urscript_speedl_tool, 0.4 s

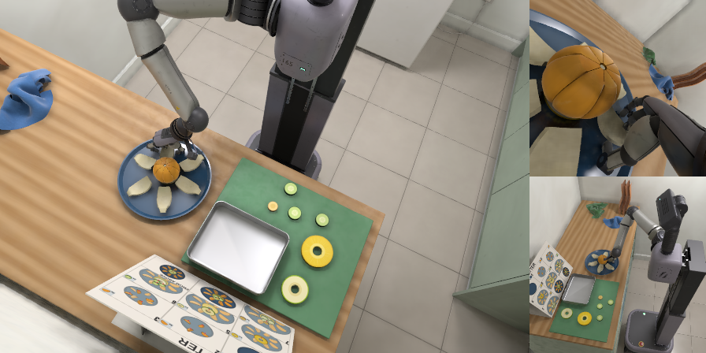R -202 1007 538, 0 100 0, -100 0 4, 31, tips 13 9 91, 13 70 92, 5 36 63, -8 34 56. Base. Camera 1016, 9 90 42, 100 -10 0

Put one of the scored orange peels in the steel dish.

speedl(in_tool([0.001, 0.000, 0.002, 0.00, 0.00, 0.00]), a=5)
rq_move(159)
set_thumb([0.000, 0.007, -0.003])
set_index([0.000, -0.006, 0.000])
set_middle([0.000, 0.000, 0.000])
set_ring([0.000, 0.000, 0.000])
set_base([0.000, 0.000, 0.000])
